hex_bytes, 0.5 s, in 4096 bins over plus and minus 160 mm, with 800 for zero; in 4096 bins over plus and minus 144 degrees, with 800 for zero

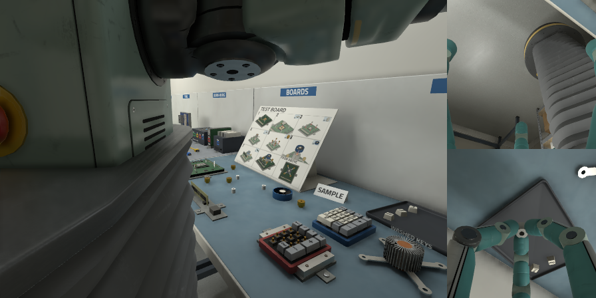R 489 201 357, 0 100 0, -70 0 72, 7, tips 0 -12 146, 11 6 146, -9 5 146. L -296 17 651, 0 100 0, 100 0 -1, 142, tips 0 82 147, 71 -41 147, -71 -41 147. Base. Camera 300, 0 22 97, 100 1 0

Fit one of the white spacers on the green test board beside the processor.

7A4E867FE800800800FFF8008008008008008008008008008057FE803800800800000800800800800800800800800800800800800
